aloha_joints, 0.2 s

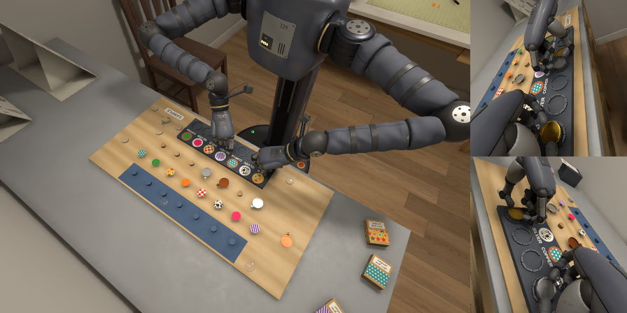R joints 74 27 -97 120 41 -57 56, 403 51 846, -4 5 -100, 65 76 2, 16, tips 17 25 107, 17 67 108, 6 45 62, -10 43 56, -22 41 51. L joints 84 77 -111 129 78 -32 -2, 382 208 847, -5 -8 -100, -59 81 -4, 16, tips 16 -24 107, 18 -67 108, 6 -44 67, -10 -42 59, -21 -41 54. Torso joints 661. Base. Camera 785 421 1582, -41 -36 -84, -67 74 1
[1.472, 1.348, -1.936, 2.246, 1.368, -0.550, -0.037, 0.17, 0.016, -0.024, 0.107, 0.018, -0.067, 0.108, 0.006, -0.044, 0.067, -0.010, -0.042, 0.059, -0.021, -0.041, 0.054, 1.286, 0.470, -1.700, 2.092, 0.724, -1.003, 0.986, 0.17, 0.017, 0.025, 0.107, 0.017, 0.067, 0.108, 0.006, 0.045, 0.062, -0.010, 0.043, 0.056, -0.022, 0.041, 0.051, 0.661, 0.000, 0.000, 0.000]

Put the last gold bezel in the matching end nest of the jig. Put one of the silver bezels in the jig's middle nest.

[1.459, 1.342, -1.940, 2.234, 1.370, -0.536, -0.034, 0.14, 0.016, -0.026, 0.106, 0.018, -0.064, 0.106, 0.006, -0.044, 0.067, -0.010, -0.042, 0.060, -0.021, -0.040, 0.055, 1.274, 0.474, -1.704, 2.082, 0.719, -0.982, 0.975, 0.01, 0.017, 0.029, 0.105, 0.018, 0.061, 0.106, 0.006, 0.045, 0.062, -0.010, 0.043, 0.056, -0.022, 0.041, 0.051, 0.661, 0.000, 0.000, 0.000]
